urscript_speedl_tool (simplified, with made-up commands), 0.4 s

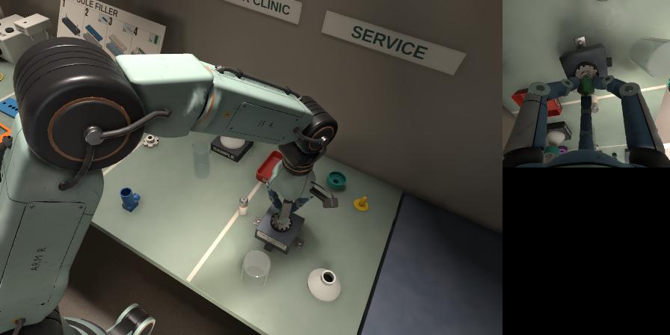R 125 602 416, 0 100 0, -96 0 -28, 22, tips 0 -20 145, 16 9 145, -16 9 145. Base. Camera 1526, 6 75 66, 100 -8 0

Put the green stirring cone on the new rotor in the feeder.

speedl(in_tool([-0.001, 0.001, 0.005, 0.01, 0.00, -0.02]), a=5)
rq_move(242)
set_thumb([0.000, 0.000, 0.000])
set_index([0.000, 0.000, 0.000])
set_middle([0.000, 0.000, 0.000])
set_base([0.000, 0.000, 0.000])
